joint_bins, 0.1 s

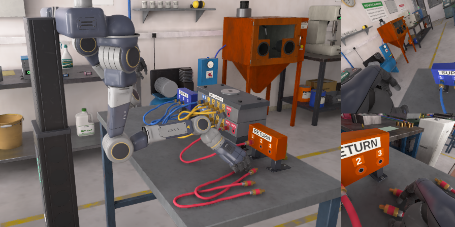R joints -31 0 38 93 -26 -53 81, 508 -308 865, 47 18 -86, 35 -94 0, 20, tips 15 23 124, 15 71 125, 7 43 73, -10 40 66, -22 39 60. L joints -5 34 65 116 5 -84 -25, 448 471 1087, 42 1 -91, -72 -61 -34, 19, tips 15 -23 124, 15 -71 126, 7 -44 74, -10 -41 66, -22 -39 59. Torso joints 680. Base. Camera -255 -1199 1445, 44 84 -31, 89 -46 0

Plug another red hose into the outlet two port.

128 130 128 128 128 126 125 52 128 128 128 128 128 128 128 128 128 128 128 128 128 128 128 128 128 128 128 128 128 128 52 128 128 128 128 128 128 128 128 128 128 128 128 128 128 128 128 128 128 128
